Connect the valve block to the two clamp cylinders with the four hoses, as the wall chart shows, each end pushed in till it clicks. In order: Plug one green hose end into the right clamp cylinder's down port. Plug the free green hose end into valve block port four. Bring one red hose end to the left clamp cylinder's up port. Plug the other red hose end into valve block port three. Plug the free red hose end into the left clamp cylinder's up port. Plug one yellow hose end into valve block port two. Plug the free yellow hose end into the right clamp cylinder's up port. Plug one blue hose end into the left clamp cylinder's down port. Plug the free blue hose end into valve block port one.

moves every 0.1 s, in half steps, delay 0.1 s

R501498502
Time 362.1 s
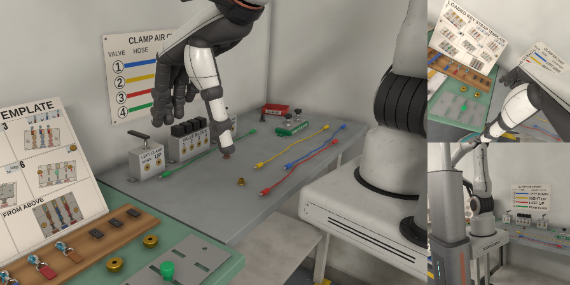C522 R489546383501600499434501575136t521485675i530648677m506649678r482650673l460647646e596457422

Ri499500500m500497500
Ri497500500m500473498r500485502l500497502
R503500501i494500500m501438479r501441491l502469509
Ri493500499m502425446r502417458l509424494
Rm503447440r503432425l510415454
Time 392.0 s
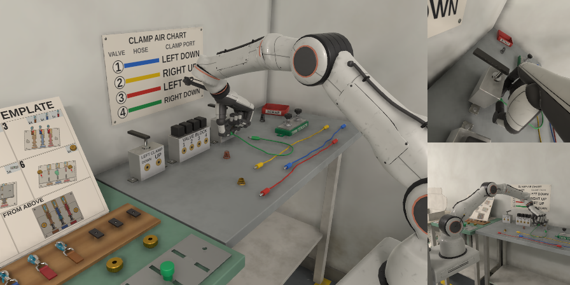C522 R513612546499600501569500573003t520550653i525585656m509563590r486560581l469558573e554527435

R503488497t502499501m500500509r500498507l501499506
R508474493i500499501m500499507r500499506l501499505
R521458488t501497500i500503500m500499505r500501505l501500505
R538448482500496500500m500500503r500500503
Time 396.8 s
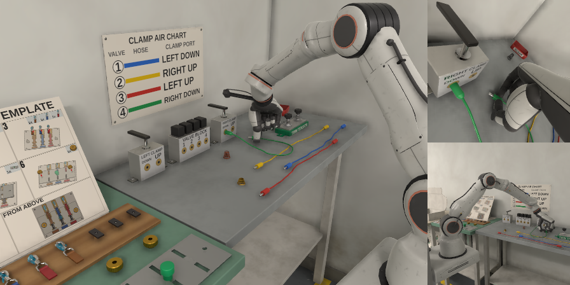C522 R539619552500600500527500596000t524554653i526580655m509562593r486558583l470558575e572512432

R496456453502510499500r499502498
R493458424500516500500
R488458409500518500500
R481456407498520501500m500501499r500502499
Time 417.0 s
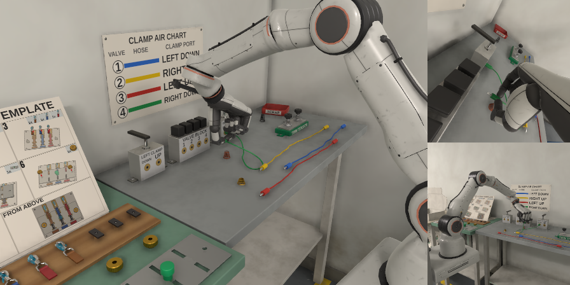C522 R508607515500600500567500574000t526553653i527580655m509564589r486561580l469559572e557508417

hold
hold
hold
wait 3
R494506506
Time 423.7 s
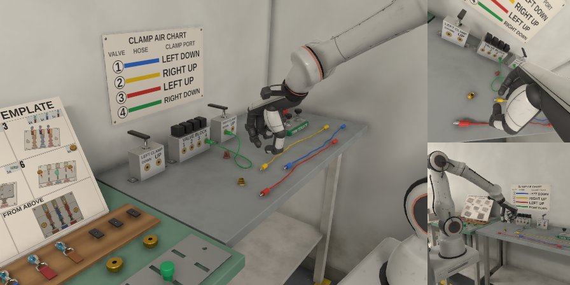C522 R533595473501600501451499587012t524543655i525590657m509562605r486557593l469556585e603488366

R519522468496468501500
R517534469496470501500
R514548472498474501500
R512550479498480501500
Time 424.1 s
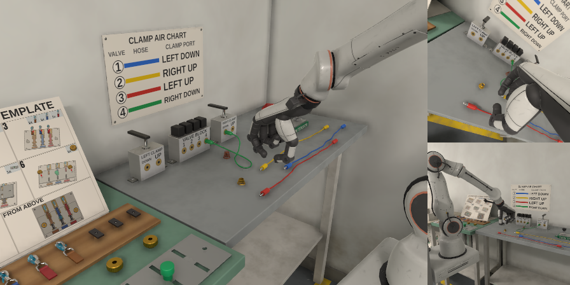C522 R538601466501600501430500571012t524543655i525590657m509562605r486557593l469556585e603489363

R508542487498486501500
R506524492498492501500
R501508497498496501500
hold
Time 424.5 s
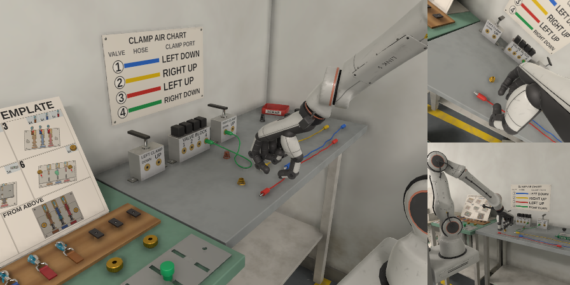C522 R539609463501600500424500565012t524543655i525590657m509562605r486557593l469556585e601488365

hold
R499500498
R492512490
R484524484501502502500
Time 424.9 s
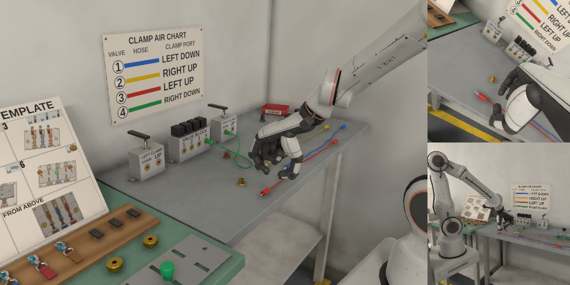C522 R539609463500600500424500564012t524543655i525590657m509562605r486557593l469556585e601488366

R479534482
R481538483
R487534487
R495526493
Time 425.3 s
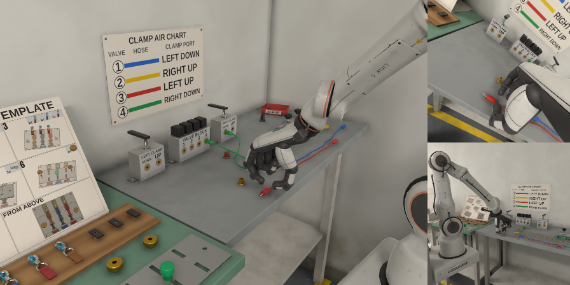C522 R535616460500600500424500565012t524543655i525590657m509562605r486557593l469556585e600488369

R499514496
hold
Rt500505500i500496501
hold
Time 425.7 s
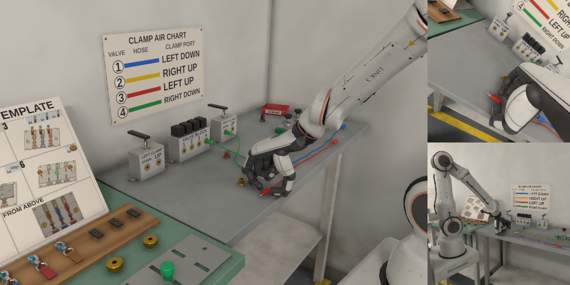C522 R534619459500600500424500565011t524543655i525590656m509562605r486557593l469556585e599488372

Ri500496501
R501504497t500503500i500496501
Ri500496501
Rt500503500i500496501
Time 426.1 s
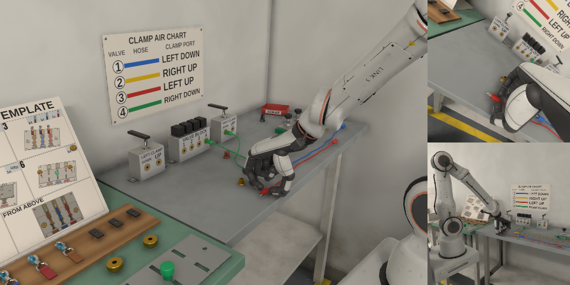C522 R534619459499600500424499565004t524548655i525585656m509562605r486557593l469556585e599488372

Rt500503500i500496501
Rt500504500i500496501
Rt501504498i501496499l501500499
Rt503514492i503486492m500500497r500500497l501500497
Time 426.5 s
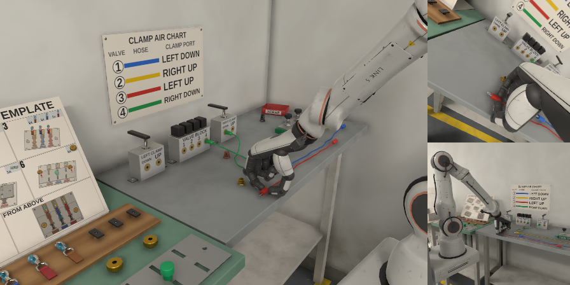C522 R534619459499600500424499565000t524551655i526582656m509561605r486557593l469556585e599488371

Rt504524485i505477485m500500495r500500496l501501496
Rt504526485i505475484r500500496l501501496
Rt504526486i505475485m500500495r500500496l501501496
Rm500500496r500500496l501501497
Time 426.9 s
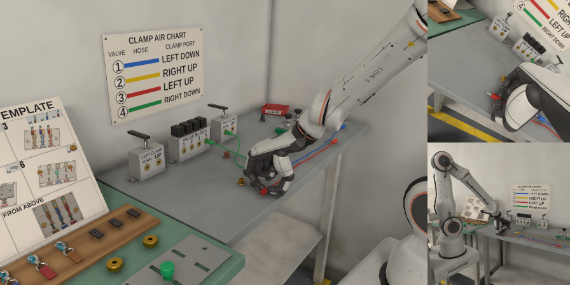C522 R534619459500600500424500565000t524554652i526580655m509562601r486557590l470556581e599488372

Rm500500496r500501496l500501497
Ri505475484m500500496r500501496l500500497
Rm500500496r500501496l500501497
R501492497m500500496r499501496l500501497
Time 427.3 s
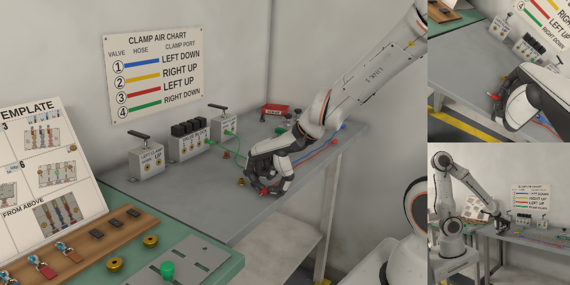C522 R534619459500600500424500565000t524554653i526580655m509562595r486558585l470557577e599488372

R499476496500502500500m500501496l500501497
R495460493500506500500r499502498l500501498
R489454487500510500500
R485452482500512500500m500501499r500502499
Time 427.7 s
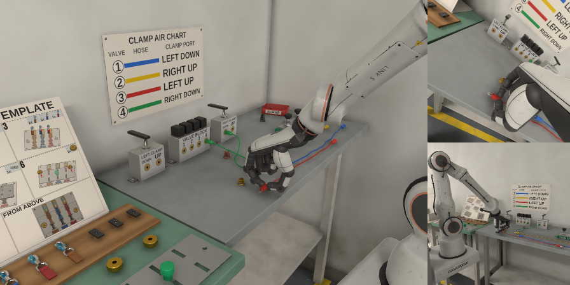C522 R533613457500600500426499568000t524554653i527580655m509563590r486560580l469559573e603488365

R483452481499512498500
R483452481499514498500
R482448479500516500500
R479444476498518501500
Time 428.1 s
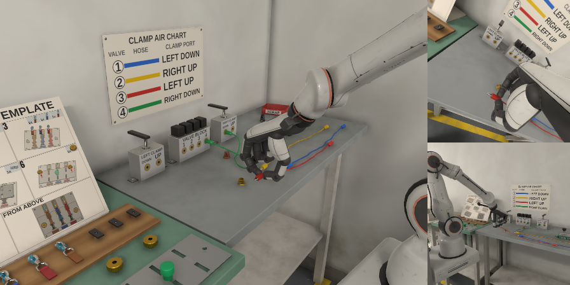C522 R530604454500600501432499573000t524554653i527580655m509564589r486561580l469559573e609490359

R476438474498518501500
R472426469499522498500
R466414463499526498500
R461406461500528500500
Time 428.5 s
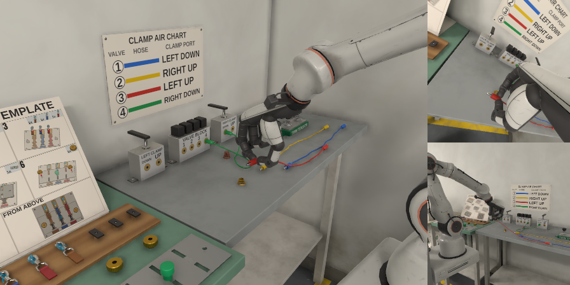C522 R524591447500600500443499582000t524554653i527580655m509564589r486561580l469559573e618493355

R458410459498528501500
R451416458497528499500
R444426454497528499500
R433434453497528499500
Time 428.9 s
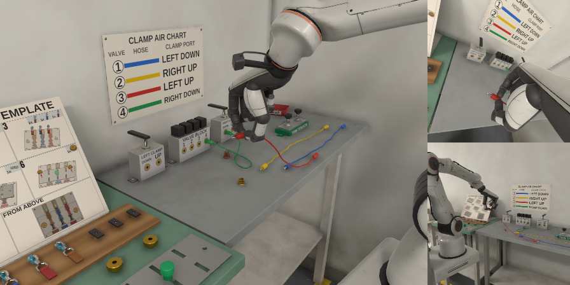C522 R514569437499600501465498594000t524554653i527580655m509564589r486561580l469559573e623492364

R424442452497526499500
R417454450497526499500
R413464450496526499500
R410470453496526499500
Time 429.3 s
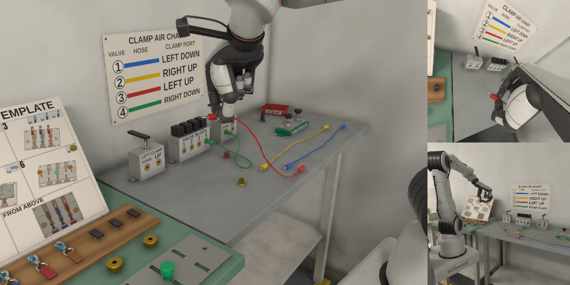C522 R497557427499600502486498599000t524554653i527580655m509564589r486561580l469559573e607488374

R411482463496528499500
R418504484497534499500
R430526505497538499500
R460546531496534499500
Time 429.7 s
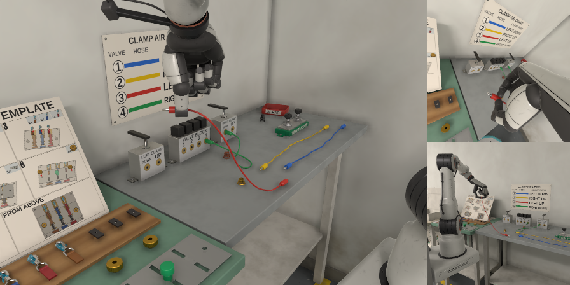C522 R479554421500600502510498599000t524554653i527580655m509564589r486561580l469559573e581489377

R488558551496528501500
R506560559498522501500
R510558558500520500500
R511556556500520500500
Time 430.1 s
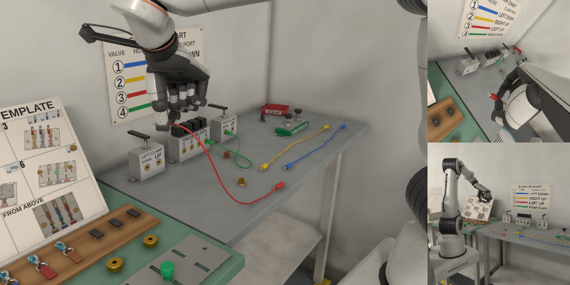C522 R476566431500600500530500595000t524554653i527580655m509564589r486561580l469559573e571491381

R511556556500518500500
R513556555500518500500
R513556557503520501500
R513554557503520501500
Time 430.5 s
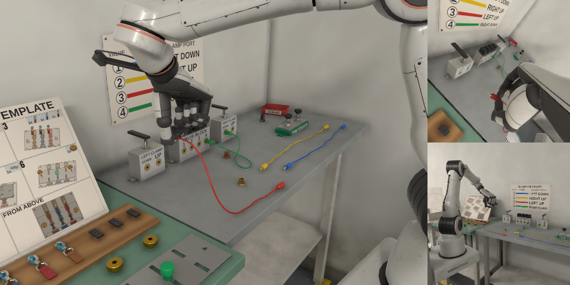C522 R477577442500600499542501591000t524554653i527580655m509564589r486561580l469559573e566493384

R511554556500518500500t505525487i505474483
R511554556500518500500
R511554556502518499500
R512552553503518501500
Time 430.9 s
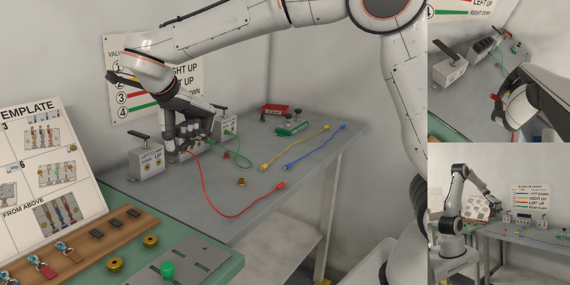C522 R479590454500600499555501583000t524554653i526580655m509564589r486561580l469559573e559497390

R511548549501518502500
R509536539501514502500
R507524527502510499500
R506510513
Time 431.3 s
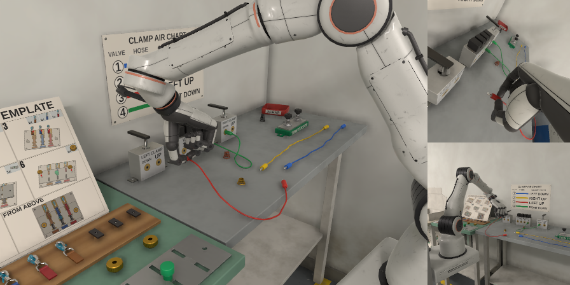C522 R481601466500600499566500575000t524554653i526580655m509564589r486561580l469559573e552503397

hold
hold
hold
hold
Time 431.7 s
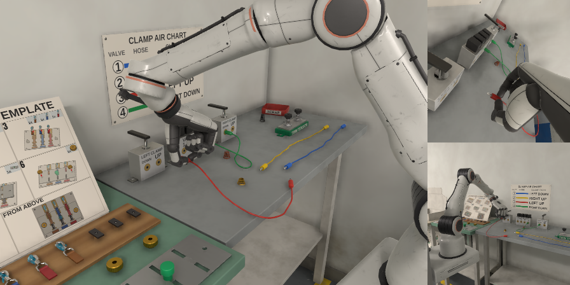C522 R482602467501600500567500574000t524554653i526580655m509564589r486561580l469559573e551503397

R500500500
R491506510
R479516520
R467526528499502503500
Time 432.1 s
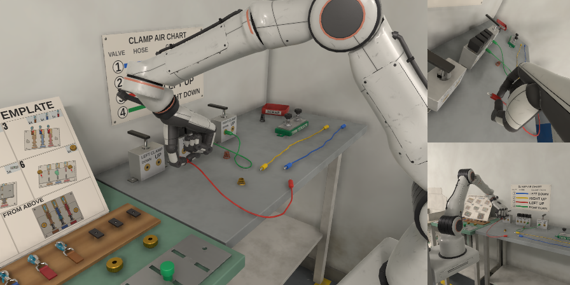C522 R480603468501600500567500574000t524554653i526580655m509564589r486561580l469559573e550504398

R461532535
R461530535500502500500
R464524531
R469514528501502502500
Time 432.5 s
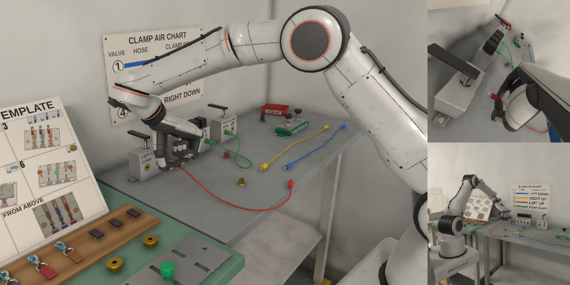C522 R471610475501600499568500573000t524554653i526580655m509564589r486561580l469559573e541513403

R477506520
R489502510
hold
hold
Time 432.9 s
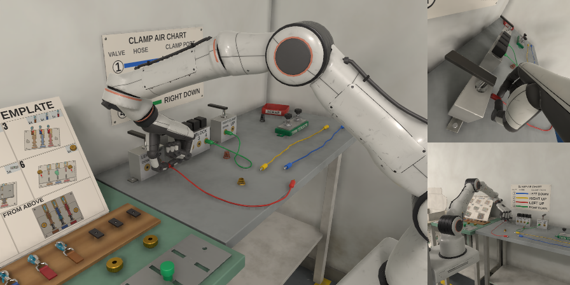C522 R467612479501600499569500573000t524554653i526580655m509564589r486561580l469559573e536519406

hold
hold
R499496503
R496496506
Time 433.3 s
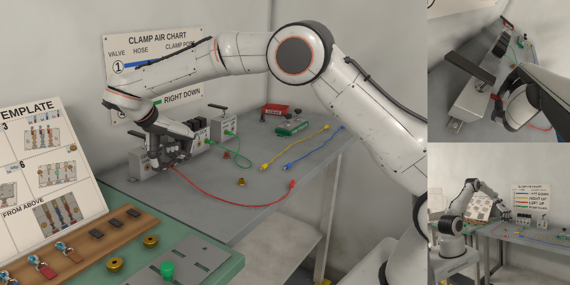C522 R467612479500600499569500573000t524554653i526580655m509564589r486561580l469559573e536519406

R494498508500498500500
R494498508
R491496510
R485496512
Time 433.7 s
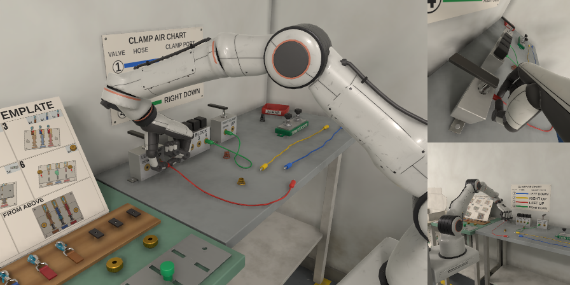C522 R465612480500600499568500573000t523554653i526580655m509564589r486561580l469559573e535521407

R479496514t506526485i505475484
R474492517
R473492520
R480496515
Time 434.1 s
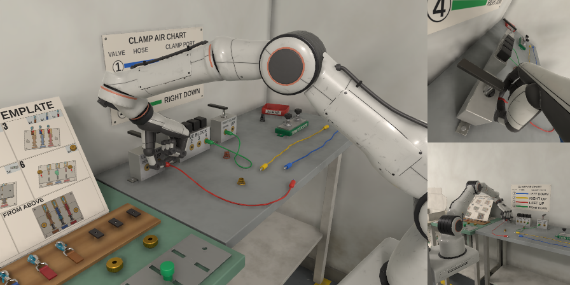C522 R462612482500600499569501573000t517555652i527580656m509564589r486561580l469559573e533524408

R487496511
hold
hold
hold
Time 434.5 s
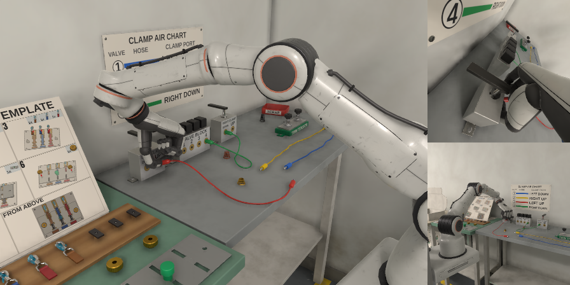C522 R460612483500600499568500573000t517556652i527579656m509564589r486561580l469559573e531527409

hold
hold
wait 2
R511496494
R523498486
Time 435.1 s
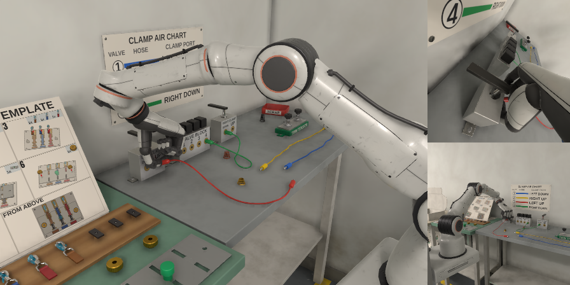C522 R460612483500600499568500573000t517555652i527580656m509564589r486561580l469559573e531527409

R529504479500498500500
R527510480500496500500
R519518483500492500500
R513524487500490500500
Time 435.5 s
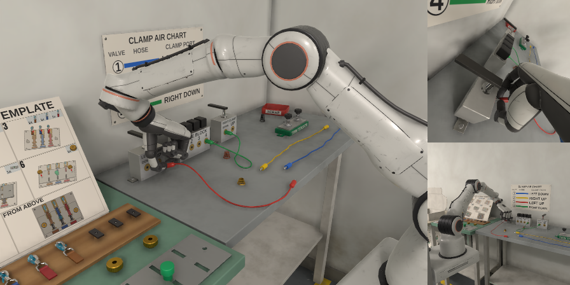C522 R465613480500600500567500574000t518555652i527579656m509564589r486561580l469559573e535521407

R506524494
R504520499500498500500
R504512499
hold
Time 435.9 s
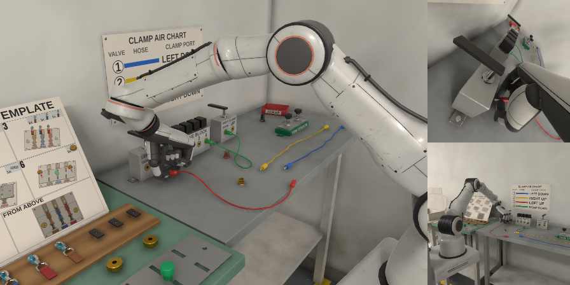C522 R466619478500600500563500577000t518555652i527580656m509564589r486561580l469559573e536519406

hold
hold
hold
Rt509519490i503481488
Rt503507497i501493496
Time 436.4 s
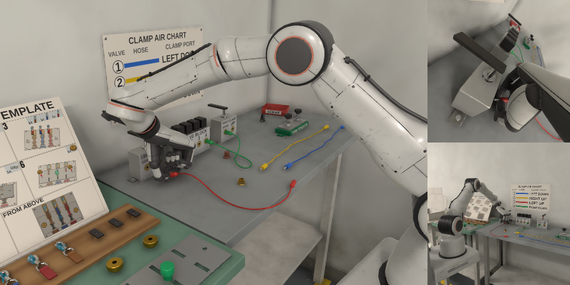C522 R466619478500600500563500577000t518555652i527580656m509564589r486561580l469559573e536519406

Rt500499500i501500500
Ri500501500
Rt500499500i500502500
Rt500498499i500502499
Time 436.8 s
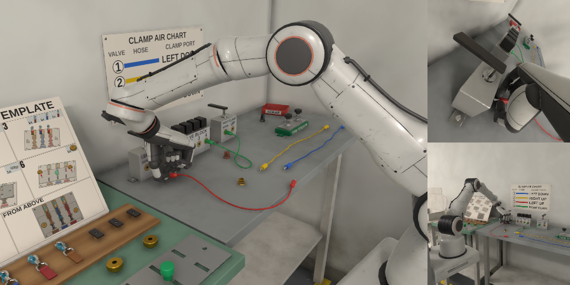C522 R466619478500600500563500577000t518553653i527581657m509564589r486561580l469559573e536519406

Rt501494500i499505499m500499502r500499502l500499502
Rt504489502i498509500m500499508r500498506l500500504
Rt505493502i498507501m500499508r500498505l500498504
Ri499503501m500500509r500498509l502496505
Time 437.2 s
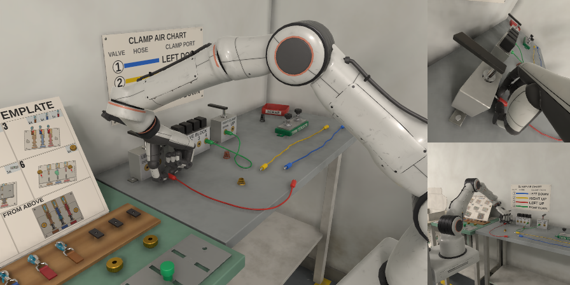C522 R466619478500600500563500577007t520547653i526587656m509562592r486559583l469559575e536519406

Rt502500500m500500508l501497505
Rm500500506r500499506l501500503
R503494501t501500500r500500503l500500502
R503482501m500500502r500500502l500500503
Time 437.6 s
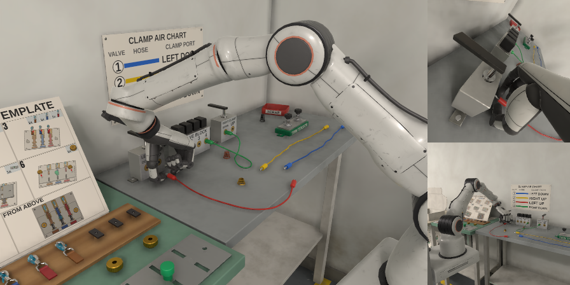C522 R466619478500600500563500577012t524543654i525591657m509562603r486557592l470555581e536519406

R506466498500498500500
R519460487500494500500l501500503
R536466477500488500500
R547474471500484500500
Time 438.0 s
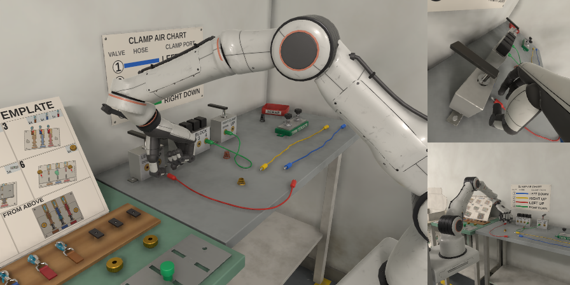C522 R467614477500600500562500579012t524543654i525591657m509562605r486557593l470555584e539516404

R547480471500484500500
R540486476500488500500
R530490483500492500500
R516494492
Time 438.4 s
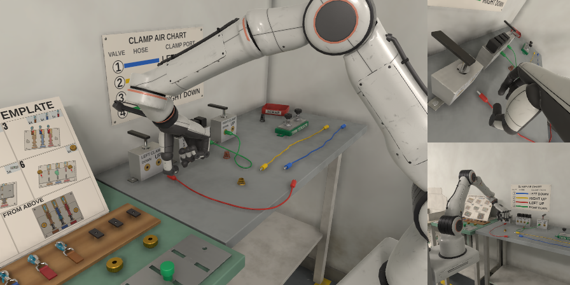C522 R476609471500600500552500585012t524543654i525591657m509562605r486557594l470555585e550505399

hold
R504500499499500498500
hold
R502498499
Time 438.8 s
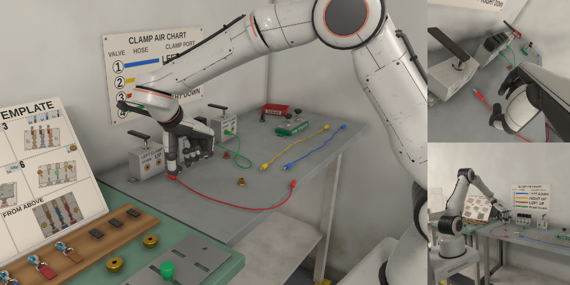C522 R478609470500600500551500586012t524543654i525591657m509562605r486557594l470555585e552503398

hold
R508490499500504500500
R518476498500508500500
R532458493501516502500
R545446491500524500500
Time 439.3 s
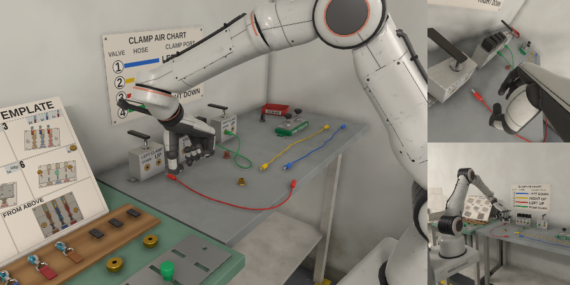C522 R480607470500600500553500585012t524543654i525591657m509562605r486557594l470555585e553503397

R561444487500534500500
R578454486500542500500
R587470483497548499500
R591486481497550499500
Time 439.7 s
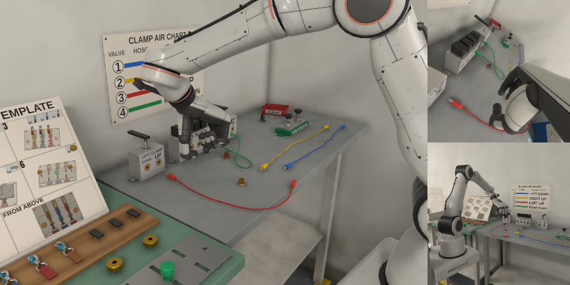C522 R492596467499600501572500569012t524543654i525591657m509562605r486557594l470555585e560498395

R591498481499550498500
R593500481499552498500
R593500481497552497500
R591500481497550497500
